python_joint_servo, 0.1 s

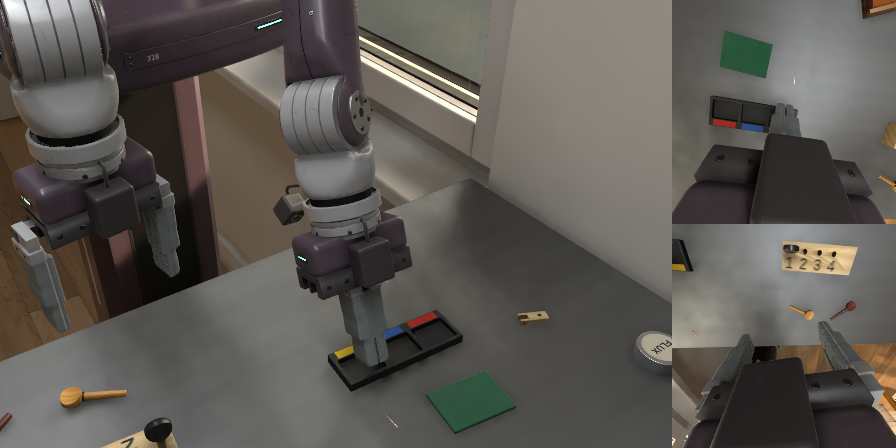R joints 17 8 48 99 0 24 -17, 367 -283 129, 1 0 -100, 0 -100 0, 94. L joints -37 54 23 70 -35 15 56, 514 -112 42, 36 -8 -93, -23 -97 0, 1. Torso joints 743. Camera 830 -456 513, -59 56 -58, 69 73 0
right.servo_j([0.296, 0.134, 0.839, 1.734, -0.003, 0.427, -0.293])
right.gripper.move(0.094)
left.servo_j([-0.647, 0.948, 0.404, 1.218, -0.611, 0.267, 0.982])
left.gripper.move(0.001)
torso.move(0.743)

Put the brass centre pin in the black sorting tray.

left.servo_j([-0.650, 0.957, 0.425, 1.201, -0.639, 0.257, 1.013])
left.gripper.move(0.004)
